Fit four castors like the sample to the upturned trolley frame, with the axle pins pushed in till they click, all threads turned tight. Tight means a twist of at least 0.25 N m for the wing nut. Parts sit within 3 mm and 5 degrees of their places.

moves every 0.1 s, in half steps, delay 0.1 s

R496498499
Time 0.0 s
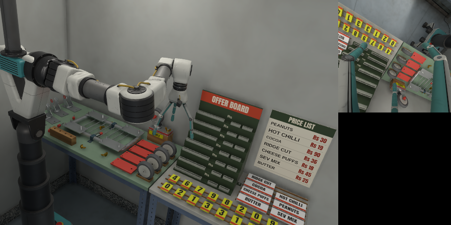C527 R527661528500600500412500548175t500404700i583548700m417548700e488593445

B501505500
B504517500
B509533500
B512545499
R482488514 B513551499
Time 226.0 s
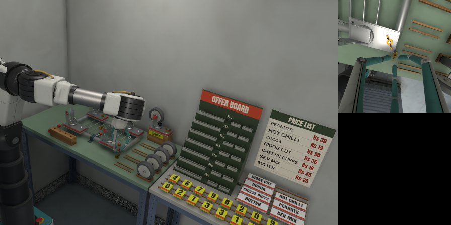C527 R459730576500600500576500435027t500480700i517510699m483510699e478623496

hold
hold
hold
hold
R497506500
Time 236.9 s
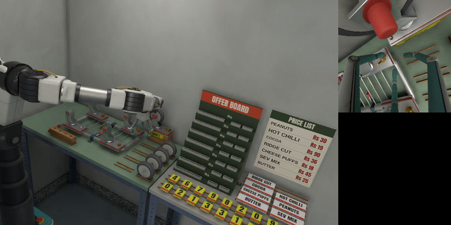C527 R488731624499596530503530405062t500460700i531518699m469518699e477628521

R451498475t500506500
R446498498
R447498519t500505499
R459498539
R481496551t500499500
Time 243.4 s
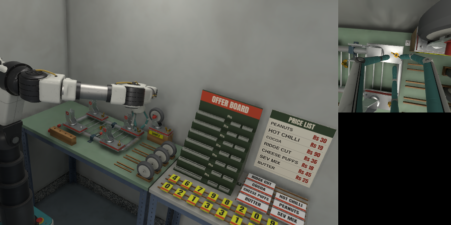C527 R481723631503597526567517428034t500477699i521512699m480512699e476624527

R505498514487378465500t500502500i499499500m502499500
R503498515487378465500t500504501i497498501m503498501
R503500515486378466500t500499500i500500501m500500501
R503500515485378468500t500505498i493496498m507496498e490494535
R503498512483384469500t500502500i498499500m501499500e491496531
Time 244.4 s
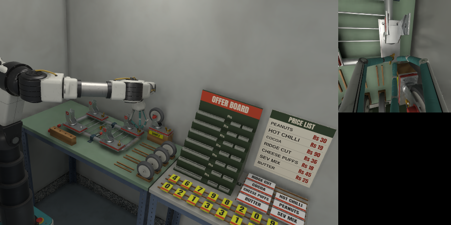C527 R483724635510598518584482551019t500483699i513508699m487508699e474623537

hold
R495496496504536508500
R495496494507572513500
R495496491511600519500
R495496491511608519500
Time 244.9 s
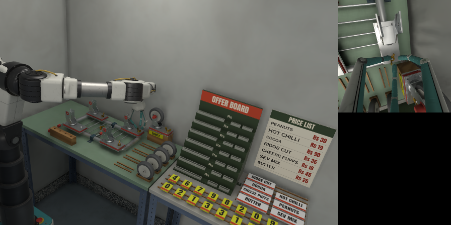C527 R483724635510598518595485529025t500481699i516509700m484509700e474623537

R495498491511610519500e501496496
R493500492511604519500
R495516494507574513500
R495532496505546509500
R495532496506556512500
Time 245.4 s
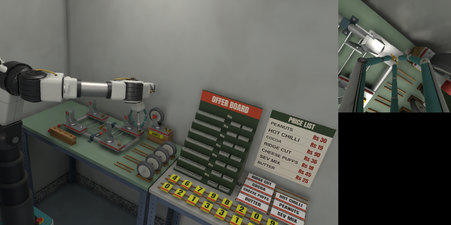C527 R482726633510598518592498460025t500481699i516510700m484509700e474623536

R494518498509588517500
R493502499512616520500
R493498499513628523500
R492496501513630523500e499500504
R496496505514632524500
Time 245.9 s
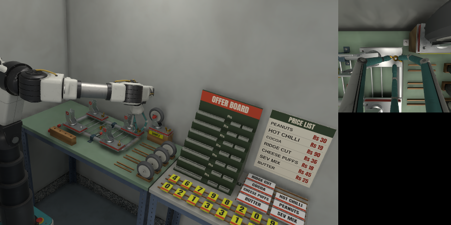C527 R481729633510598518552510415025t500481699i516510700m484509700e474625536

R499494507514632524500i496501499
R505494506514634524500t500498501i492502499
R501494506514634524500i494501499
R501494506513628523500i494501499
R502496504509604517500i494502499e496500505
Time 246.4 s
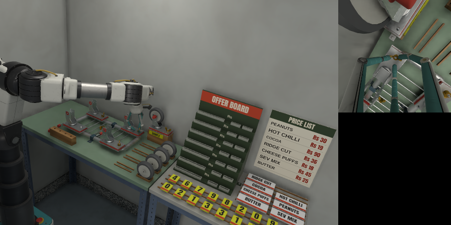C527 R480729635510598519450521416027t500480700i519508700m484509700e474626537

R503496500507576513500t500500499
R502498497505556509500i490503498
R504498495504548508500i488504498
R507498498501548508500i487505498m494496500
R510498500498550509500i486505498m488490501
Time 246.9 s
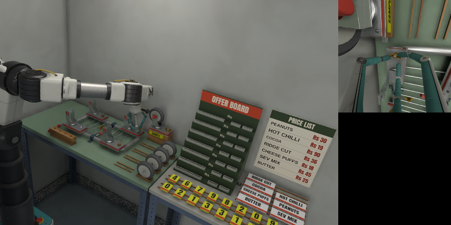C527 R479729636510597521416519449031t500479700i524504700m495519699e474626537

R510498500497554510500i485506497m483488501
R504500495497552508500t500499500i483506497m493497500
R503500492499550507500i481506497m501501500
R503500490501548508500t500502500i485504497m507499499
R503502490501546508500t500507498i481499495m513495496
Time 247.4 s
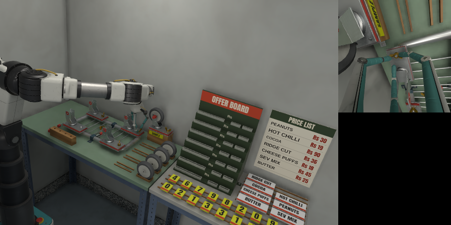C527 R481729637510598519403514480029t500483699i526506700m482509699e473626539

R501502488501546508500t500512496i474495492m518491493
R501502486501546508500t500508497i475497494m510495496e499500504
R499502484503546510500t500504499i480501496m498501501
R498504483503546510500t500502500i480503497m494504504
R498504480501544508500t500501500i481505498m493504503
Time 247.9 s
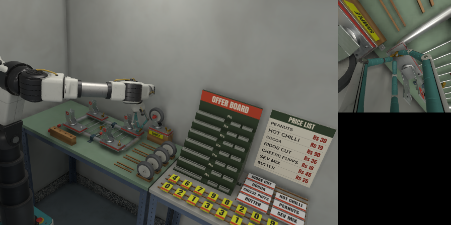C527 R482728639510598520401508510020t500488698i531501700m495503695e473626540

R496504479501534506500t500499500i481506498m495503502
hold
Rt500498501i481508499m498501501
R492506478496506502500t500497501i481508499m498501501
R492506478i482509499
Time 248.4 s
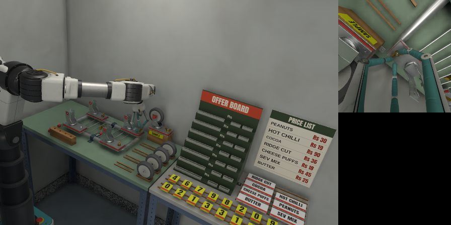C527 R483728639510597520403505526025t500489698i533500700m489506698e473625539

hold
Rt500494501m497502501
R490506477494484498500m497502500
R490506474490446490500
R490506474488410483500
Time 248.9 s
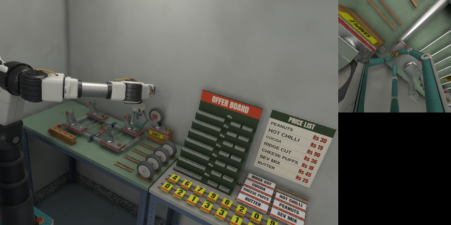C527 R483728639510597520402506520028t500487699i532500700m486509699e473625540

R491506475486390479500
R494504478484384478500t500499500m502499500
R498504483484382478500t500501500e500500500
R497488488488402480500
R496464495491438488500
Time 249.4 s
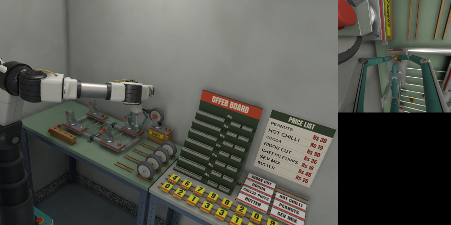C527 R481729635510598519419519444020t500484699i516510699m487508699e473626538

R496452499496472495500t500497500m498501500
R496462499t500496501i501500501m497502501
hold
Rt500499500i501500500
R497496500m499500500
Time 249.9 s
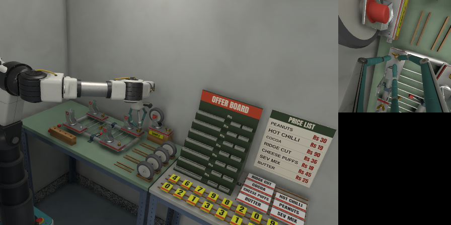C527 R481723635510598518432520429024t500481700i516509700m484510700e474622537

hold
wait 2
R498502499498474496500
R500510497496452492500
R501526496496454492500
R498538496
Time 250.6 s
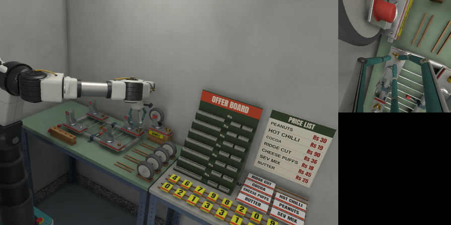C527 R481724635510598518441520422025t500481699i516509699m484509700e474623537

R497532498500504500500
R496516502503524502500
R494504501504536505500
R496498499505540506500
R496498499504540508500
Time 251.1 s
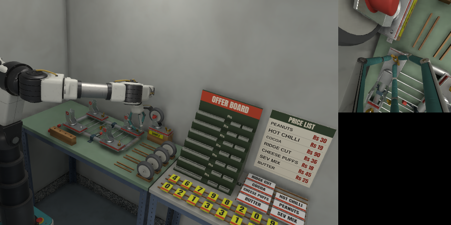C527 R482729635510598518442521422025t500481699i516509699m484509700e473626538

R497496500504540508500
R496496502504540508500
R496496502505540506500
R497498500505540506500
R497498500505540506500i499500500e499498504
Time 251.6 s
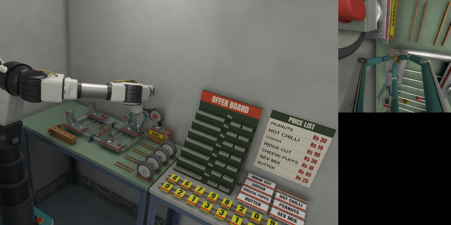C527 R481729635510598518420519443025t500481699i517509699m484509700e473626538

R498498499502540507500
R498498499502540507500
R500498497504542508500
R501498496504542508500i496501499
R502500494504542508500i493502499
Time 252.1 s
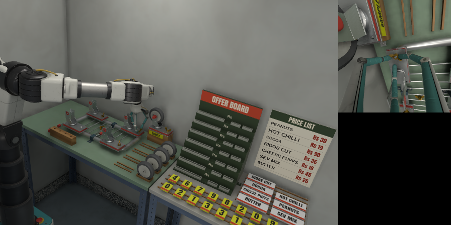C527 R481729636510598519406515469027t500481699i521508700m484509700e473625539

R501500493502542507500i491503499
R502500491502542507500i488503499
R501502488502542507500t500498501i486503498
R503502487502532504500i484503497
Rt500496501i479507497
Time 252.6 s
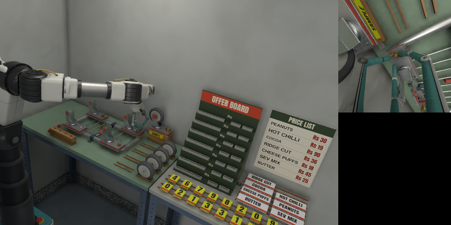C527 R481728638510598519401511497030t500483699i528504701m484509700e473626540

Ri476508496
Ri473509495
R499504482499504502500t500494501i471509495
Ri470510494
Rt500493501i468510493
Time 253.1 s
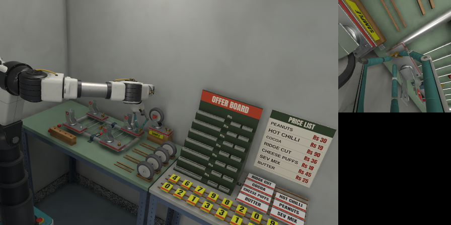C527 R482728638510598519401510503030t500484699i528505701m484509700e473626539

Ri467510493
Rt500492501i467507493
Ri466507492
Rt500492501i465507491
Rt500492501i464508491
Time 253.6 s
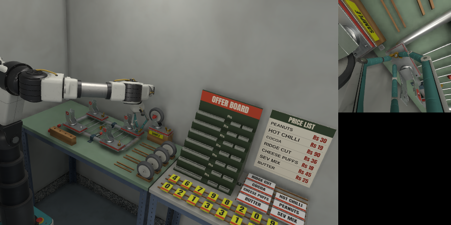C527 R481728638510598520400510503029t500483699i526505701m484509700e473626539

R500502487499514502500i462508490
R500502487501528506500t500492502i461508490
R501502488502538507500t500491502i460509489
R501502488503544510500i459509488
R500504487502538507500i458509488
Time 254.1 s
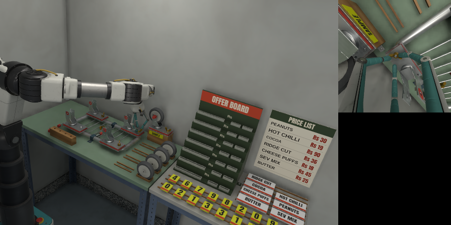C527 R482728637510598519401508512028t500482699i524506700m484509700e473626539

Ri456510487
Rt500490503i455510487
Ri453510486
Ri452510485
Rt500489503i452509485
R497504485497498500500t500489502i451508484
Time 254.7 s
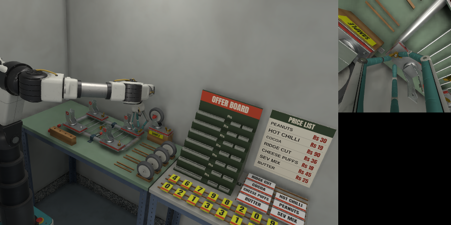C527 R482728638511597519403506526029t500483699i526505701m484509700e473626539

R495504484494464495500i450508483
R495504484490426487500i449507483
R495504484486398482500t500489503i450507482e501502496
R497496488488394480500t500489503i452507482e501496498
R498472493491426488500i458504483
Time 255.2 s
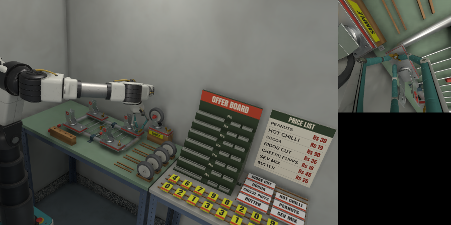C527 R482729636511598518401513490024t500481699i515510699m484509700e473626539

R496452499496464495500i464502484
R488450509t500503499i474497488
R487466513t500508498i482493491
R494488505500500500500t500508498i521493509
Rt500506499i532493512
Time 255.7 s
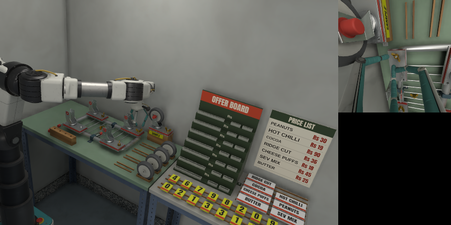C527 R482723635510598518411517458035t500476701i480518687m480507700e474622537

Rt500504499i529495510
Rt500501500i516498504
Rt500499500
hold
R498498499
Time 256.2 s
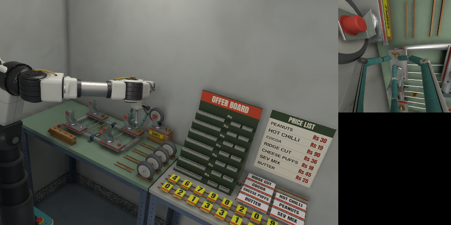C527 R482723635510598518411517458024t500482700i516509699m483509700e474622537

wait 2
R498466499
R494432498t500503500i498499500m503499500
R474394505501498506500t500505500i496498500m505497500
R445384508500494513500t500505500i496498500
R404410519500490523500t500505500i496498500m505497500
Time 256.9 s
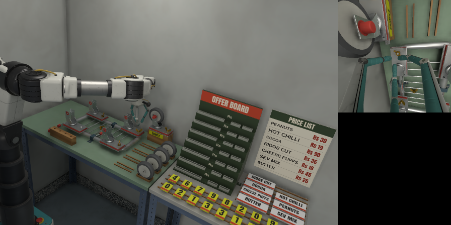C527 R481714635510598518411517458019t500484699i514508699m486508700e474619535

R369450528499486530500t500505500i496498500m505497500
R347486533499484534500t500505500i496497500m505497500e487514536
R341504535500484536500t500505500i496497500m505497500
R339508534502484537500t500505500i496497500m505497500
R340516533503484538500t500505500i496498500m504498500
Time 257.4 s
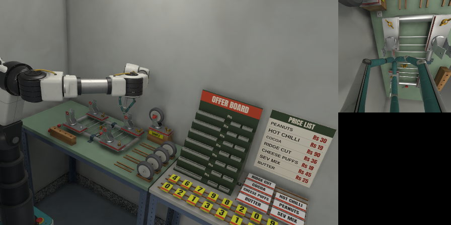C527 R454704641488598518414499449003t500493699i508504699m494503700e473618540

R349534532505484536500i495498500
R364562528505486532500t500505498i494497498m507496497
R401600519503490522500t500506498i493496497m509494497
R440628512502494514500t500506498
R474628505502498507500t500506498m508495497
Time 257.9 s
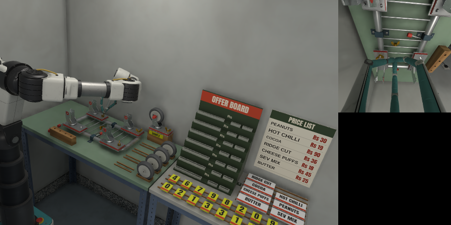C527 R424711647465592518422481441000t500495700i505504700m495503700e468630549

R490608500
R497564498
R500530497
R498506499
hold
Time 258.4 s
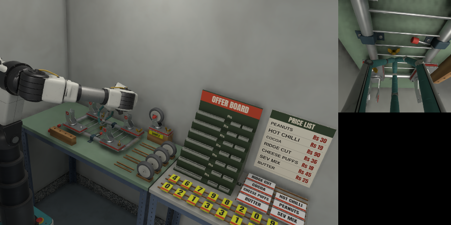C527 R419733648460590518424478439000t500495700i505503700m496503701e464642551

hold
R497506500
R499512502500502500500m507496496
R499520502t500505497
R499518502t500505498
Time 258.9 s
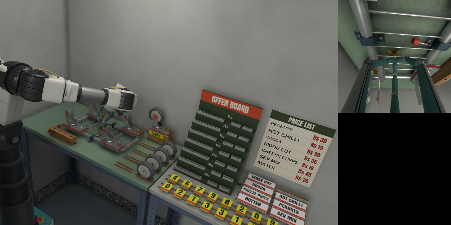C527 R419735648460590518423478440000t500495700i505503700m496503700e464642551

R497518500t500505498m507496497
R497514500
hold
R497504498500504497500t500507497i491494496m510494496
R497504498498514496500t500512495i485490493m516490492
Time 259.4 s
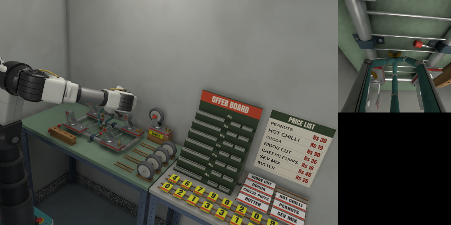C527 R419738649460590519423478440000t500496699i505504700m495504700e463644552

R496504495496524495500t500515494i482488491m520488490e509484495
R496504495494532495500
R496502495494536495500m520487491
R496502495494536495500
R495502494496538495500
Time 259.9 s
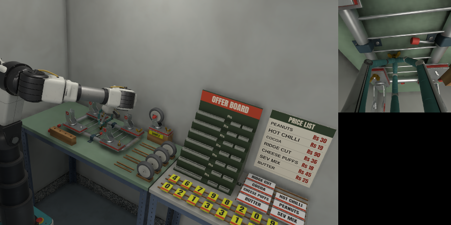C527 R419738648467592523413479456000t500497698i504504699m496504700e465641551

R496502492496538495500
R498502493496538495500
R498502493497538498500
R498502493498538496500
R498502493500538497500t500511496i485490493m517488492
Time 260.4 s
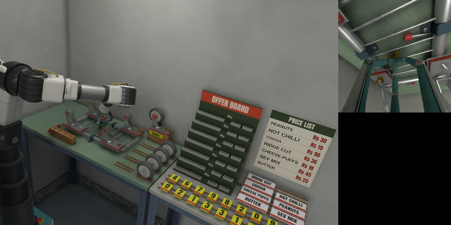C527 R419738648476593529404481482000t500497698i505504699m496504700e466636551

R498502493500538497500t500509497i487491494m514490493
R498502493501538498500t500507498i491493496m511492495
R498504493501538498500
R498504493501538498500t500508497i489492495m513491494
R496504492503538500500t500509497i487491494m514490493e498482509
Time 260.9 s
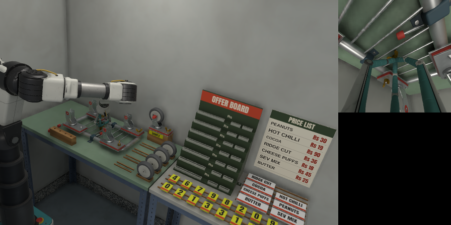C527 R420738648486593535402482508000t500497699i505504699m496504700e467632551

R496504492503538500500t500510497i486490494m516489493e499488504
R496504492504538501500t500511496i484490493m517488492e499492504
R496504492504538501500t500512495i483489492m518488491
R496504492504538501500t500513495i482488491m520487490
R496504492506538502500
